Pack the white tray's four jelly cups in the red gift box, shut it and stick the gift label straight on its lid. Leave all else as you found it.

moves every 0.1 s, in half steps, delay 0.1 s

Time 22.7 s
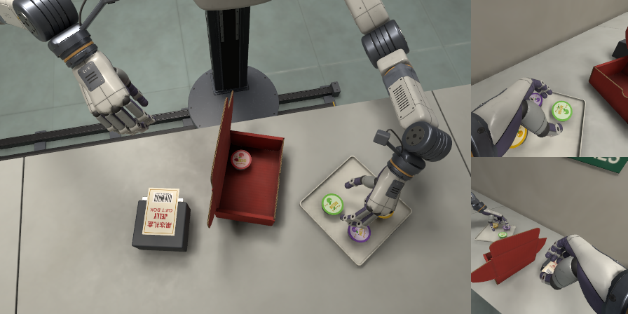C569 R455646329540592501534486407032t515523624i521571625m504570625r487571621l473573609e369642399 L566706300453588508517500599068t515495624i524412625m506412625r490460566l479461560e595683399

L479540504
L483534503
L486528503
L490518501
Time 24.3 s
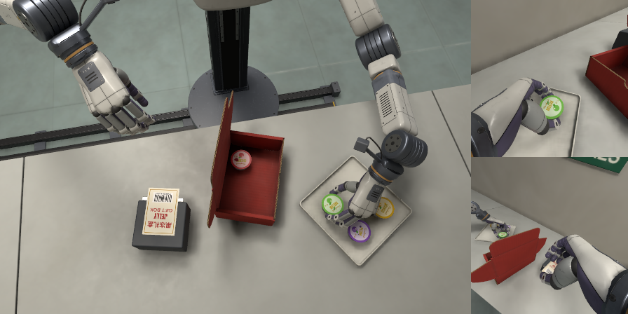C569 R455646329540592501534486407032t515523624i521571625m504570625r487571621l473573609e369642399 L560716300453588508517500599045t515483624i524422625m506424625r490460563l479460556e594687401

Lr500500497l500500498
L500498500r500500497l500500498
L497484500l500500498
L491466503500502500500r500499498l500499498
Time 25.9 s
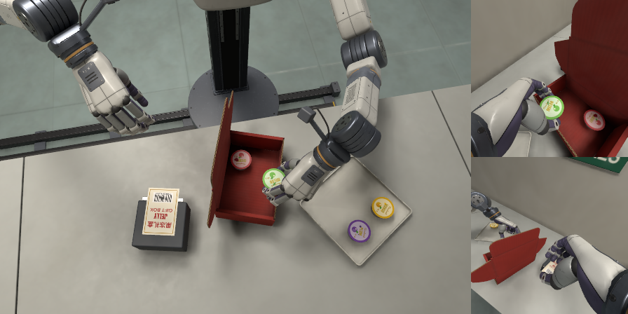C569 R455646329540592501534486407032t515523624i521571625m504570625r487571621l473573609e369642399 L516693311460588524551500586045t515484624i524423625m506424625r490458556l478458551e577681389

L422506517500514500500e463496488
L438506513500510500500
L466504508
hold
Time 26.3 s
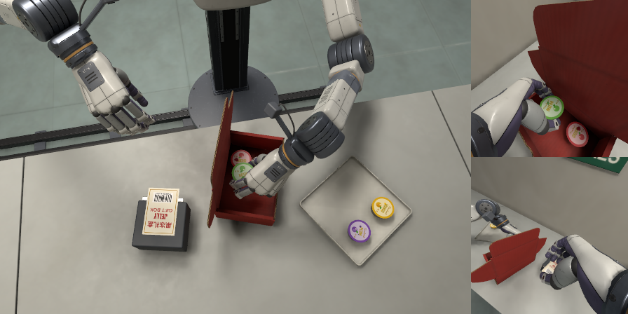C569 R455646329540592501534486407032t515523624i521571625m504570625r487571621l473573609e369642399 L501694314462588527559500581045t515484624i524423625m506424625r490458556l478458551e570681387

hold
hold
hold
hold
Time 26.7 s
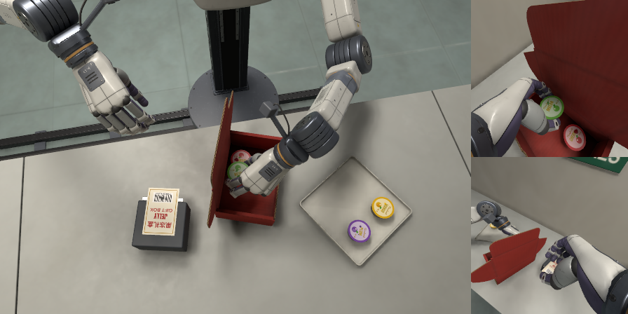C569 R455646329540592501534486407032t515523624i521571625m504570625r487571621l473573609e369642399 L501694314462588527559500581045t515484624i524423625m506424625r490458556l478458551e570681387

L500522500
L500544500
L500562500
L500566497
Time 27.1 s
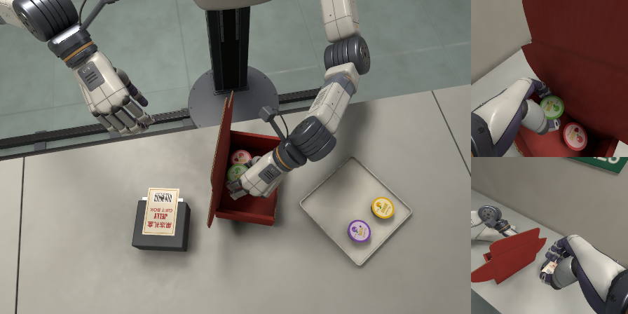C569 R455646329540592501534486407032t515523624i521571625m504570625r487571621l473573609e369642399 L500702314462588527559500581045t515484624i524423625m506424625r490458556l478458551e570685389

L500566500
L499556501
L500540500
L500528500t500494500i499504500m500502500
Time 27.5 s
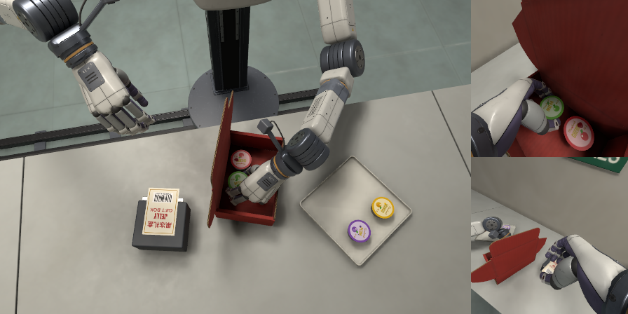C569 R455646329540592501534486407032t515523624i521571625m504570625r487571621l473573609e369642399 L500714314461588528559500581045t515484624i524423625m506424625r490458556l478458551e569689392

L500514500t500498500i500501500m500501500
Lt500501500i500499500m500499500
L500500500t500503500i500497500m500497500
Lt500505500i500495500m500495500
Lt500508500i500491500m500491500r500500503l501502502
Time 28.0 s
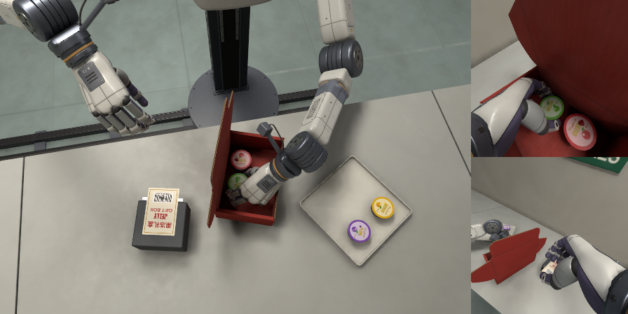C569 R455646329540592501534486407032t515523624i521571625m504570625r487571621l473573609e369642399 L500716314462588527559501581050t515486625i524421625m506422625r490458556l478458551e569690392

Lt500506500i500494500r500501504l500501503
Lr500500505l500502506
Lr500500504l500501504
Lr500500503l500500502
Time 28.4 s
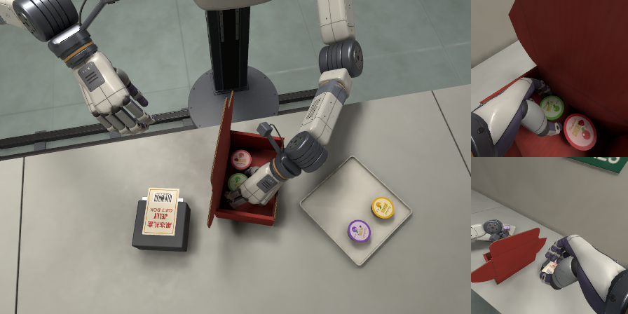C569 R455646329540592501534486407032t515523624i521571625m504570625r487571621l473573609e369642399 L500716314462588527559500581064t515493625i524414626m506414625r490458561l478460556e569690392

Lr500500502l500500502
Lr500500502
hold
L500496500r500501501l501500501
L500480500r500501501
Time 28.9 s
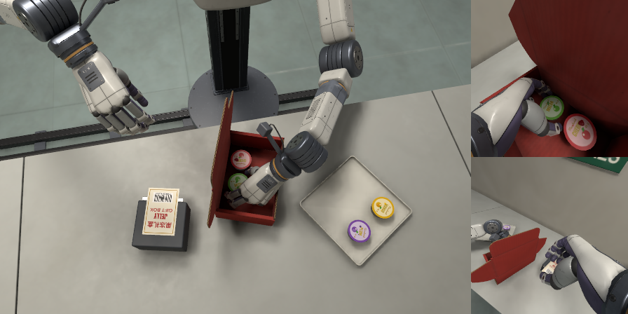C569 R455646329540592501534486407032t515523624i521571625m504570625r487571621l473573609e369642399 L500715314462588527559500581064t515493625i524414626m506414625r490459565l478461559e569690392

L501458499
L504436499r500501501
L510422499500500497500t500502500i500498500m500498500
L527420496497498494500
